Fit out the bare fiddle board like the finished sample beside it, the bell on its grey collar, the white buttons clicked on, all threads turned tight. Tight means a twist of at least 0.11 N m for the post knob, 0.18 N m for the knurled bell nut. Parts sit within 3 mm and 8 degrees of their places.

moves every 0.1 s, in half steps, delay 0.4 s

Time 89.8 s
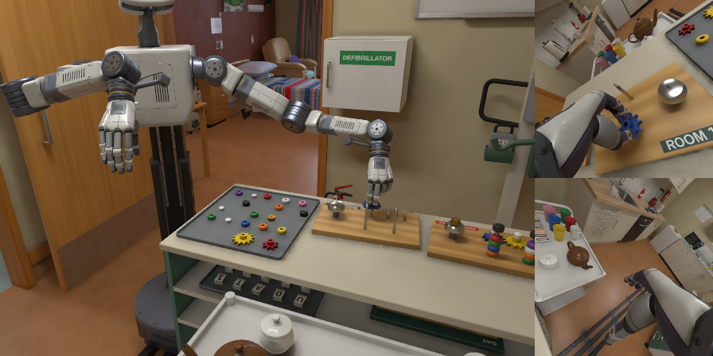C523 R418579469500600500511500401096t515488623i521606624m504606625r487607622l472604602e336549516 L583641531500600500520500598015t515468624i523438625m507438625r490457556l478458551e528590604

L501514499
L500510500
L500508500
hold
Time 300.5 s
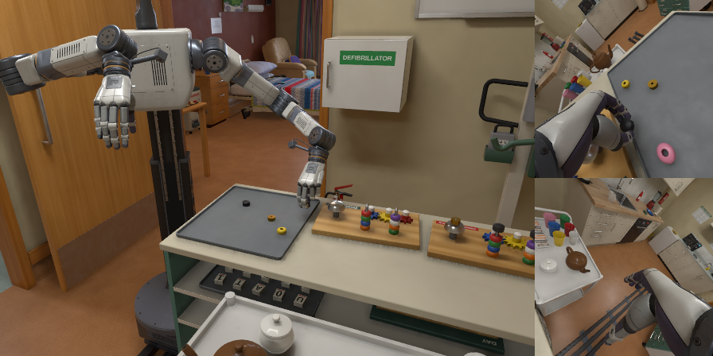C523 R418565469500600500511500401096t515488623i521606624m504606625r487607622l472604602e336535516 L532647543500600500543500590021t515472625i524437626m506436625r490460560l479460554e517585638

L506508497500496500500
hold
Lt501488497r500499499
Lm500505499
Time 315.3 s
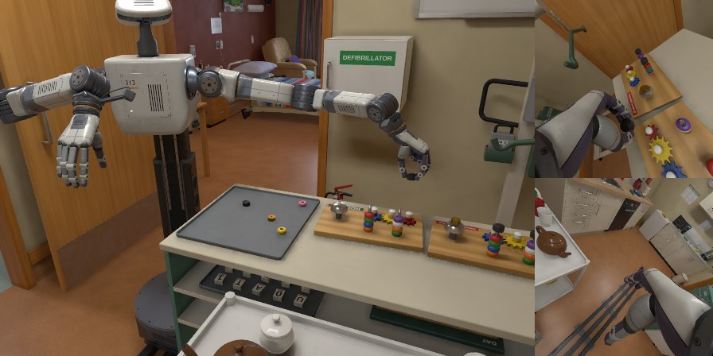C523 R393587468500600500495500400096t515488623i521606624m504606625r487607622l472604602e320557526 L608616520500600499405500532020t516472624i524437626m506436625r490457556l478458551e534574594

L467500459e473528456
L470498464500502500500e476522461
L475496471e482514467
L482494478e485508475
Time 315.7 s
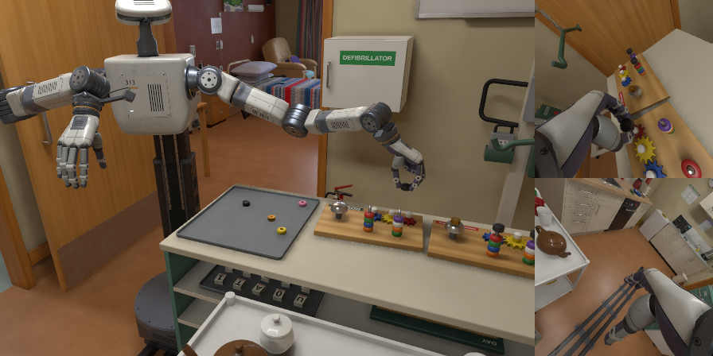C523 R393587468500600500495500400096t515488623i521606624m504606625r487607622l472604602e320557526 L601620512500600500405500530020t516472624i524437626m506436625r490457556l478458551e527589583

L488494486e491504483
Lt501488497m499503499
hold
hold
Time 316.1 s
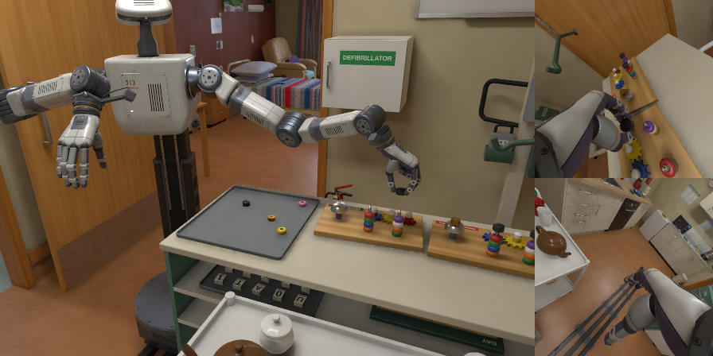C523 R393587467500600500495500400096t515488623i521606624m504606625r487607622l472604602e320557526 L595620505500600500405500531020t516472624i524437626m506436625r490457556l478458551e522594575

L500510500500494500500
L499520501500486500500
L497528500500478500500
L499532499500474500500
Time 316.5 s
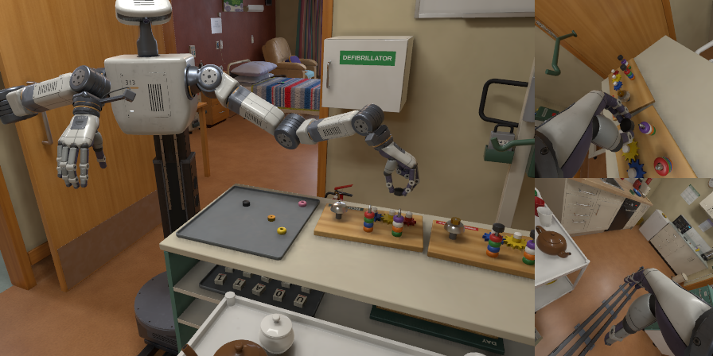C523 R393587468500600500495500400096t515488623i521606624m504606625r487607622l472604602e320557526 L594619503500600500405500531020t515472624i524437626m506436625r490457556l478458551e521595573

L499534499500480500500
L499528501501488499500
L499518501501494499500
L500510500
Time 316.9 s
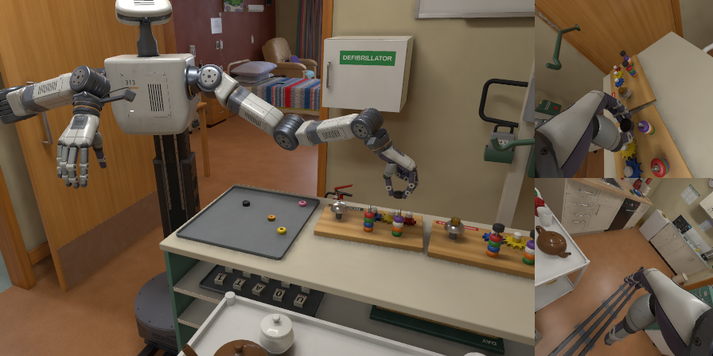C523 R393587468500600500495500400096t515488623i521606624m504606625r487607622l472604602e320557526 L594622503500600500403500523020t515472624i524437626m505436625r490457556l478458551e520596572

hold
L500502500
hold
L500502500
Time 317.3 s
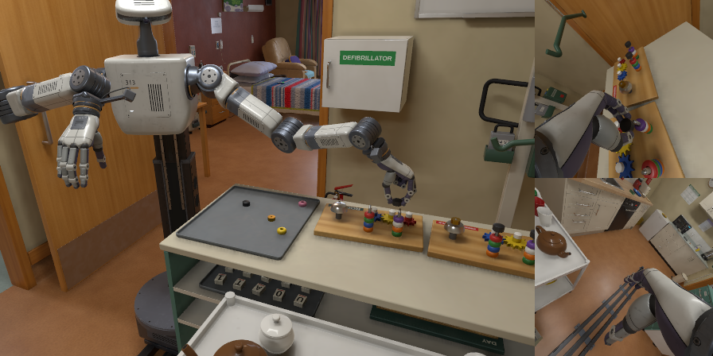C523 R393587468500600500495500400096t515488623i521606624m504606625r487607622l472604602e320557526 L593628503501600500401501512020t515472624i524437626m505436625r490457556l478458551e518597571

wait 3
L505486491
L511478485
L512488487
L508510491
L504516496
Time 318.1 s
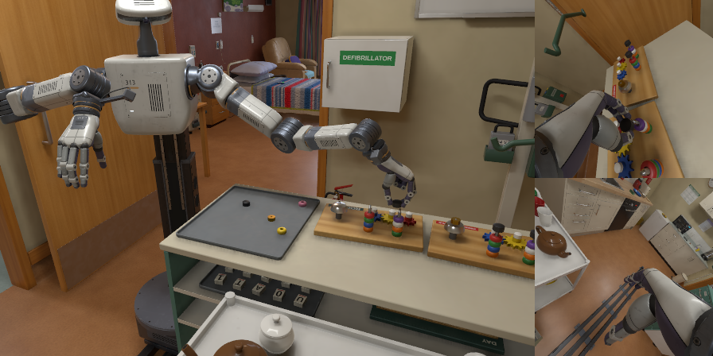C523 R393587468500600500495500400096t515488623i521606624m504606625r487607622l472604602e320557526 L594629503501600500401501512020t515472624i524437626m505436625r490457556l478458551e518597571

L501510499
L500504500
hold
L499502499i498508497m501503499
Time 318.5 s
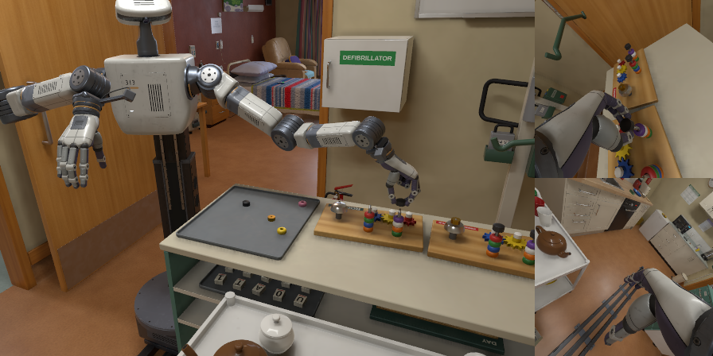C523 R393587468500600500495500400096t515488623i521606624m504606625r487607622l472604602e320557526 L595627501500600500401500512020t515472624i524437626m505436625r490457556l478458551e518594567

hold
hold
hold
L500502500
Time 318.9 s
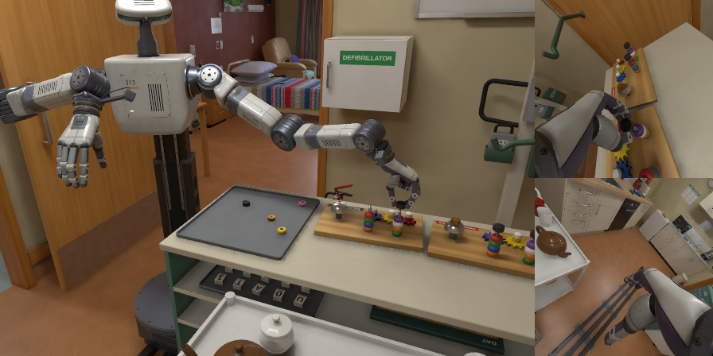C523 R393587468500600500495500400096t515488623i521606624m504606625r487607622l472604602e320557526 L596629501501600500401501512020t515472624i524437626m506436625r490457556l478458551e518594567

L500504500
L500508500
L500508500
L500508500
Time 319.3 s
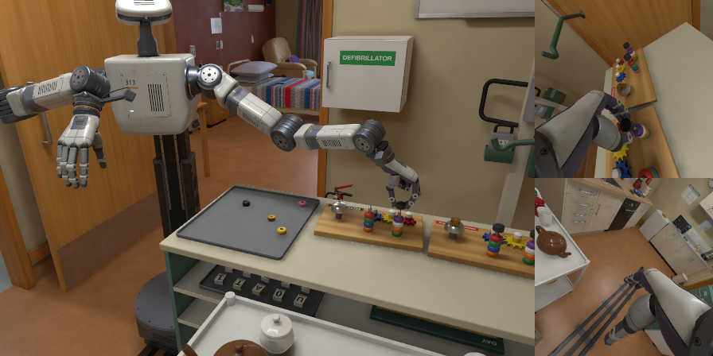C523 R393587468500600500495500400096t515488623i521606624m504606625r487607622l472604602e320557526 L596629500501600500401501512020t515472624i524437626m507436625r490457556l478458551e518594567

L500510500
L500512500
L500512500
hold
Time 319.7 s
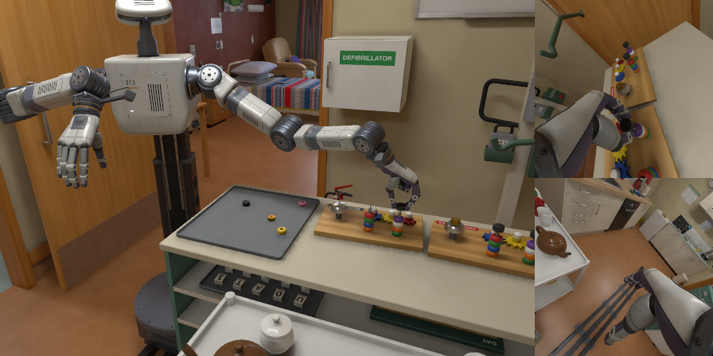C523 R393587468500600500495500400096t515488623i521606624m504606625r487607622l472604602e320557526 L596630500501600500401501512020t515472624i524437626m507436625r490457556l478458551e518595567

hold
L500504500500540503500t502487497
L501504501500582503500t502486496m499504499
L501504501500604500500t503486497i499509498
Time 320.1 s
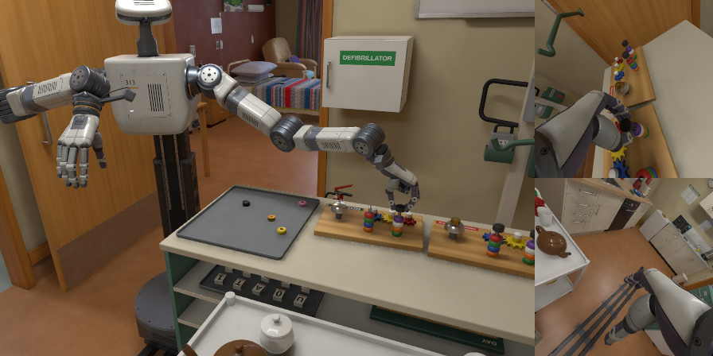C523 R393587468500600500495500400096t515488623i521606624m504606625r487607622l472604602e320557526 L595632500500600500401500512020t515472624i524438625m506436625r490457556l478458551e517595567

L501504501499604499500
L501504499499598499500
L501504499499594501500e527440492
L501504499499568501500
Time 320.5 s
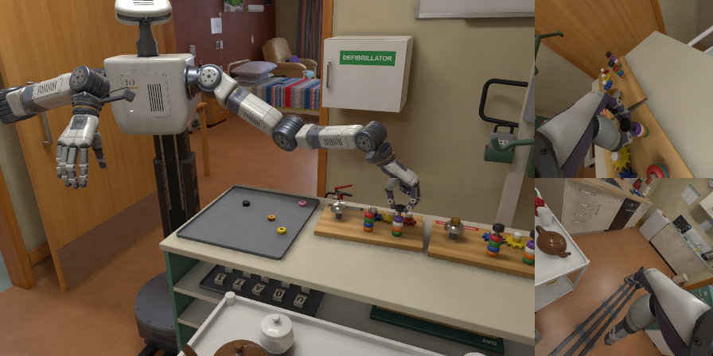C523 R393587468500600500495500400096t515488623i521606624m504606625r487607622l472604602e320557526 L595632501499600500411499546020t515472624i524437626m506436625r490457556l478458551e519596572

L503502503497534500500
Lt500486496m500503499
L500504500
hold
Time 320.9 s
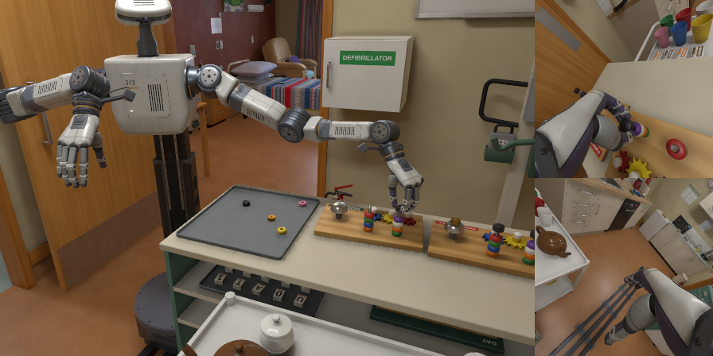C523 R393587468500600500495500400096t515488623i521606624m504606625r487607622l472604602e320557526 L595632501500600500458499591020t516472625i524437626m506437625r490457556l478458551e524590575

Lt500491498i499506498m500502500
L501504499501494501500t500497500i500502500m500501500
L501504499501480501500t501501500i500499500m500499500
L499504499503450500500t501503500i500497500m500497500e484548515
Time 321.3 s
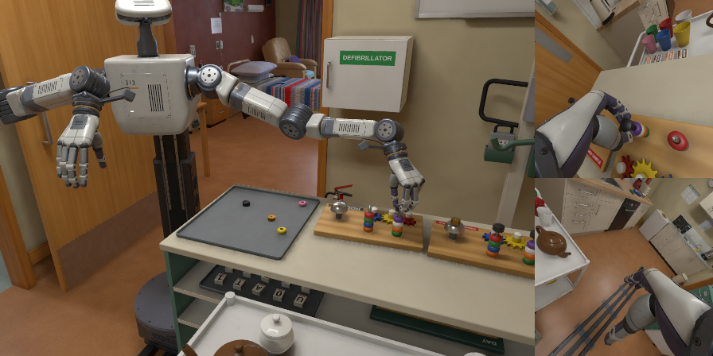C523 R393587468500600500495500400096t515488623i521606624m504606625r487607622l472604602e320557526 L595632501500600499466501594020t516472624i524437626m506437625r490457556l478458551e525586574

L500504500501420499500t501505500i500493500m500495500e474562511
L500502500500402500500i499493499m500494499r500500503l500501501
L500498500500398500500t499501500i499496500m501497500r500502506l500502505
L499498499501398499500i500499500r500503507l500501504
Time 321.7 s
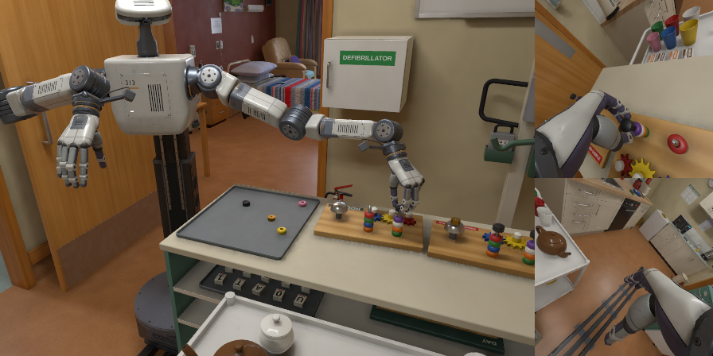C523 R393587468500600500495500400096t515488623i521606624m504606625r487607622l472604602e320557526 L595632501499600500457500590023t515474625i524436626m506436626r490457556l478458551e525587574

L500498497500398497500i500501500r500501504l501501506
L501498496501398499500r500500502
L503498497501408499500t500499500r500500502l501501504
L501494499501442499500l500500502
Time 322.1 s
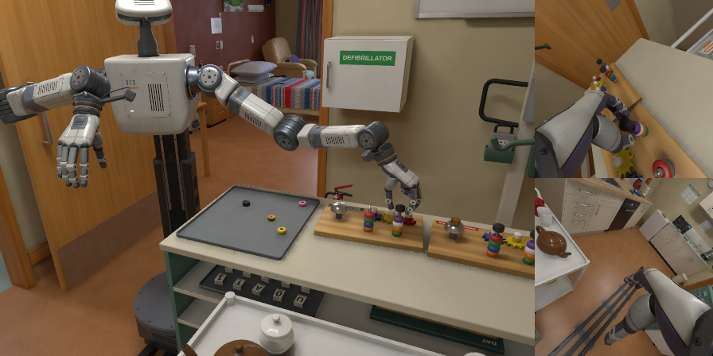C523 R393587468500600500495500400096t515488623i521606624m504606625r487607622l472604602e320557526 L595632501499600500411499545032t516477625i524430626m506430625r490458560l478460553e520596574

Lr500500502
L500498503r500500501l500500501
Lr500501501
Lt500498500i500503500m500502500r500501501
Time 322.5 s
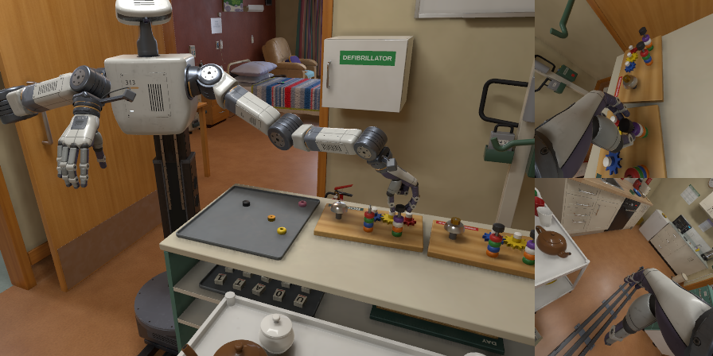C523 R393587467500600500495500400096t515488623i521606624m504606625r487607622l472604602e320557526 L595632500499600500402499481030t515476625i524431626m507430626r490459564l479461558e515591560

Lt500494500i500506500m500506500
Li500506500
Lt499494500i500506500m500506500
Lt500496499i500503499m500502499
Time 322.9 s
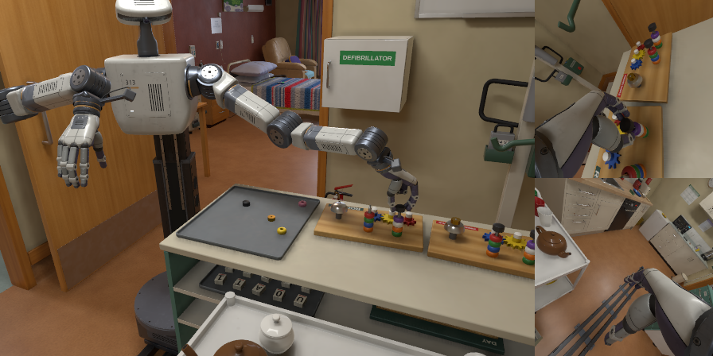C523 R393587468500600500495500400096t515488623i521606624m504606625r487607622l472604602e320557526 L595632501500600500403500477030t515476625i524431626m507430626r490459565l478461560e515588557

Lt500491497i499504498m500504497r500500498l500500498
Lt501486496i499506498m499506497r500500497l501500497
Lt501486496i499506498
L502498504500502500500i499507498r500500497l501499497
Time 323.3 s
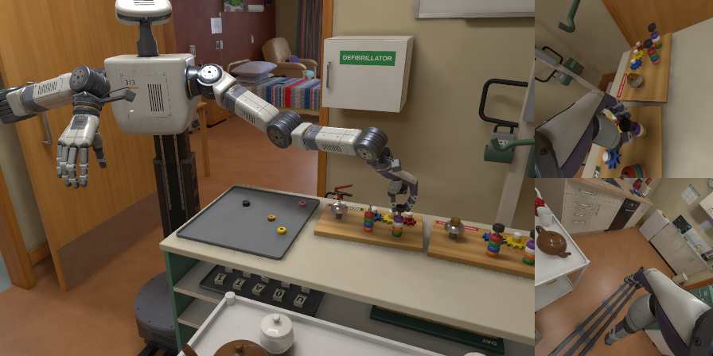C523 R393587468500600500495500400096t515488623i521606624m504606625r487607622l472604602e320557526 L595632500500600500403500477022t515472625i524436626m507435626r490460566l478461560e515588557

L502500504500526500500m500506498r500500497
L502500504500564500500l501500498
L502500504500592500500r500500497l500500498
L502500504500604500500
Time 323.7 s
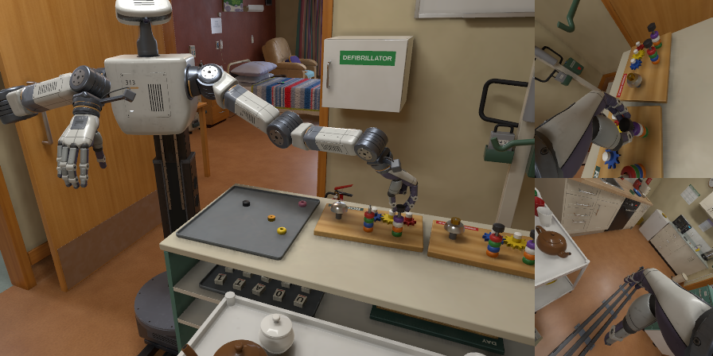C523 R393587468500600500495500400096t515488623i521606624m504606625r487607622l472604602e320557526 L595632500500600500403500477020t515471624i524436625m506435625r490460563l479461557e515588557

L502500504500604500500r500499497l500500498
L503500503499604501500
L503500503497602500500t498487496i499508498r500499498l500499498
L501500501497598500500e525450499
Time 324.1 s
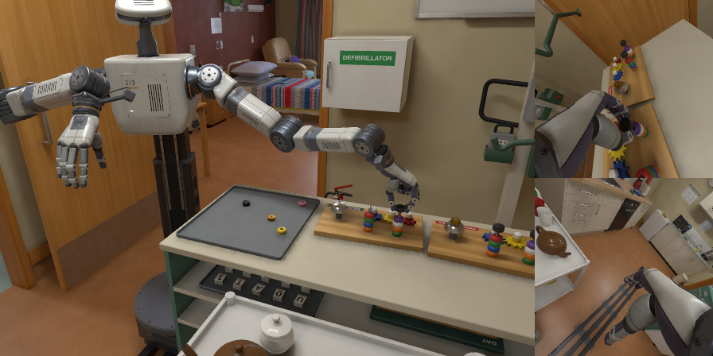C523 R393587468500600500495500400096t515488623i521606624m504606625r487607622l472604602e320557526 L595632501500600501403500523020t517471624i524436625m506436625r490460560l479460554e517595567

L503500503499580499500
L503498503497544500500r499499499l500499499e515458490
hold
L503498503500502500500
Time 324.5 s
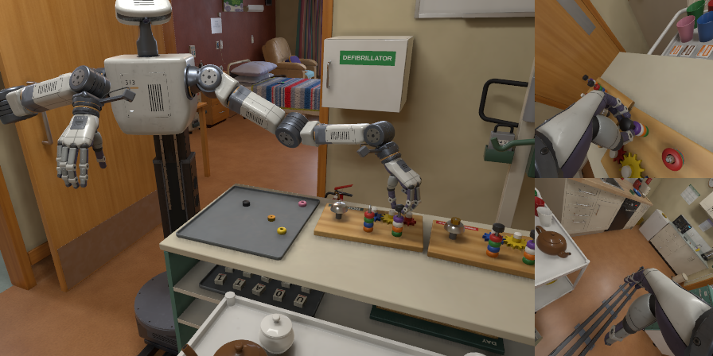C523 R393587468500600500495500400096t515488623i521606624m504606625r487607622l472604602e320557526 L595632501500600500442499581020t517471624i524436625m506436625r490459557l479460552e522594575

hold
hold
L501500501500494500500t498490497i498506498m500504498r500499500
L501500501500484500500t499496499i499502499m500502499
